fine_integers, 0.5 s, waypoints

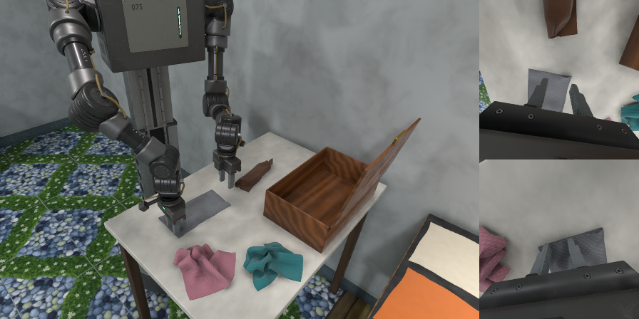R 499 -139 15, -1 0 -100, -99 -13 1, 33. L 449 98 92, 0 0 -100, 99 14 0, 43. Base. Camera 1234 -351 822, -69 44 -57, 52 85 4
49901,-13864,1482,23611,-20620,-56,3259,44932,9781,9219,-20584,-23706,-28,4269,0,0,0

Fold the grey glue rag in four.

49980,-13890,3427,23607,-20621,-38,3277,45013,9205,9081,-22263,-22133,-31,4734,0,0,1
